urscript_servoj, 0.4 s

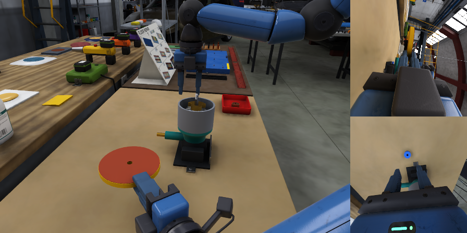R joints -5 23 74 0 -98 -101, 572 -170 148, -1 0 -100, -96 -29 1, 42. L joints 28 6 45 106 -71 -42, 523 222 102, 80 -60 0, 0 0 100, 10. Torso joints 845. Base. Camera 336 523 416, 34 -83 -44, -92 -39 1
servoj([-0.0925, 0.3994, 1.2966, 0.0011, -1.7043, -1.7702]) # right
rq_move(140) # right
servoj([0.4904, 0.1060, 0.7861, 1.8518, -1.2356, -0.7260]) # left
rq_move(227) # left
set_torso([0.845])
set_base([0.000, 0.000, 0.0000])

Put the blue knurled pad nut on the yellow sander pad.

servoj([-0.0749, 0.4108, 1.1925, -0.0010, -1.6051, -1.7466]) # right
servoj([0.3674, -0.0863, 1.2436, 1.7821, -1.1411, -0.4623]) # left
rq_move(255) # left
